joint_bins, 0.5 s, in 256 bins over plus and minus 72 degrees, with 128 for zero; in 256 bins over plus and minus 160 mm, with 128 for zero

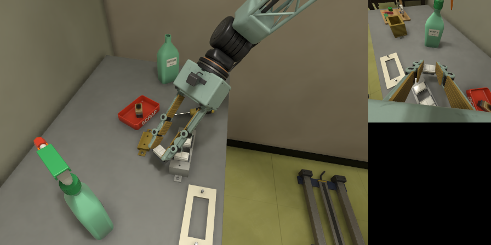R joints 25 65 80 66 49 49, 998 -200 132, 41 57 -71, 81 -58 0, 42. Torso joints 205. Base. Camera 904 151 631, 7 -67 -74, -98 -17 5

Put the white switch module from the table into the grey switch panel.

133 140 93 91 169 125 47 128 128 128 128
